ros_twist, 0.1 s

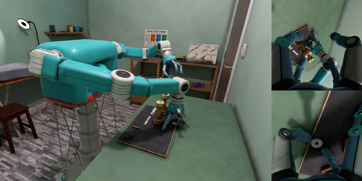R 549 4 11, 1 0 -100, -89 45 -1, 33, tips 0 -24 111, 93 0 111, 0 23 111, -95 0 110. L 488 253 209, 49 -49 -72, 81 55 18, 77, tips 0 45 123, 45 0 123, 0 -45 123, -44 0 123. Base. Camera 603 -717 469, -33 87 -37, 93 37 3

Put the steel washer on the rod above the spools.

right_twist: {linear: {x: 0.000, y: 0.000, z: 0.000}, angular: {x: 0.00, y: 0.00, z: 0.00}}
right_gripper: {position: 0.025}
right_thumb: {thumb_x: 0.000, thumb_y: 0.010, thumb_z: 0.000}
right_index: {index_x: 0.000, index_y: 0.000, index_z: 0.000}
right_middle: {middle_x: 0.000, middle_y: 0.000, middle_z: 0.000}
right_ring: {ring_x: 0.000, ring_y: 0.000, ring_z: 0.000}
left_twist: {linear: {x: 0.000, y: 0.000, z: 0.000}, angular: {x: 0.00, y: 0.00, z: 0.00}}
left_gripper: {position: 0.077}
left_thumb: {thumb_x: 0.000, thumb_y: 0.000, thumb_z: 0.000}
left_index: {index_x: 0.000, index_y: 0.000, index_z: 0.000}
left_middle: {middle_x: 0.000, middle_y: 0.000, middle_z: 0.000}
left_ring: {ring_x: 0.000, ring_y: 0.000, ring_z: 0.000}
cmd_vel: {linear: {x: 0.000, y: 0.000}, angular: {z: 0.00}}
